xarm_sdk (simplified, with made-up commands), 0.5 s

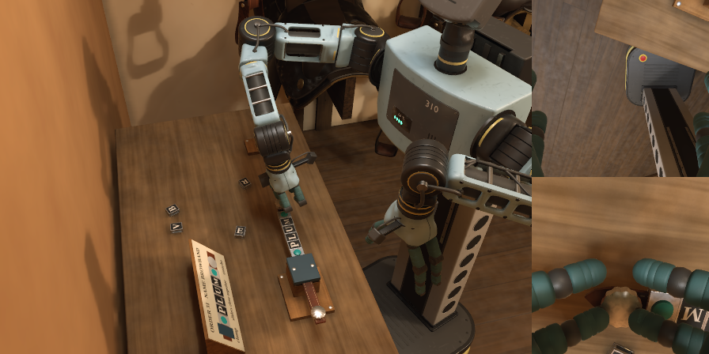R 382 -120 69, -19 4 -98, 18 98 0, 14, tips 19 -16 109, 19 15 109, -19 13 107, -19 -15 109. L 399 261 269, 0 0 -100, 0 -100 0, 112, tips 19 66 131, 19 -66 131, -19 -66 131, -19 66 131. Base. Camera 924 654 1071, -38 -61 -70, -84 54 -1
right.set_servo_cartesian([382.4, -120.5, 68.8, 180.0, -11.4, 169.5])
right.set_gripper_position(110)
right.move_thumb(18.6, -15.6, 109.3)
right.move_index(18.6, 15.0, 109.1)
right.move_middle(-18.6, 13.0, 107.0)
right.move_ring(-18.6, -15.4, 108.9)
left.set_servo_cartesian([399.1, 260.5, 269.4, 180.0, 0.1, 0.1])
left.set_gripper_position(850)
left.move_thumb(18.6, 66.1, 131.0)
left.move_index(18.6, -66.0, 131.1)
left.move_middle(-18.6, -66.0, 131.1)
left.move_ring(-18.6, 66.1, 131.0)
base.move(0.0, 0.0, 0.0)

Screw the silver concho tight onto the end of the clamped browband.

right.set_servo_cartesian([380.8, -122.2, 69.7, 179.9, -12.0, 178.3])
right.set_gripper_position(199)
right.move_thumb(18.6, -21.4, 109.3)
right.move_index(18.6, 20.9, 109.1)
right.move_middle(-18.6, 20.4, 108.4)
right.move_ring(-18.6, -22.7, 110.7)
left.set_servo_cartesian([399.9, 261.4, 268.9, 180.0, 0.2, 0.1])
base.move(-0.2, 0.1, 0.0)
